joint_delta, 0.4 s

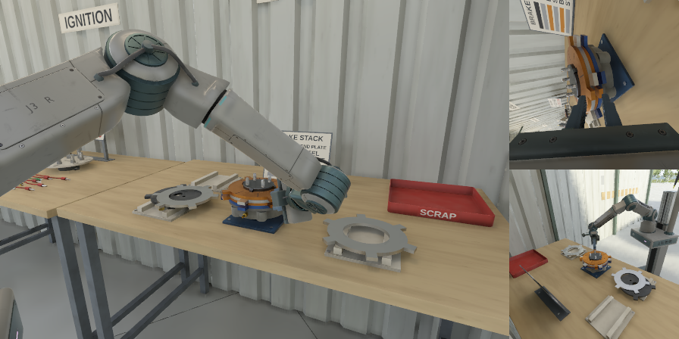R joints -28 62 -44 87 -70 -89 138, 690 199 103, 23 88 -42, -11 -40 -91, 24. Torso joints 512. Base. Camera 260 -327 370, 55 79 -27, 82 -57 -2

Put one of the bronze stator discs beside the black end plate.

R500502502500504505501500 B500500500
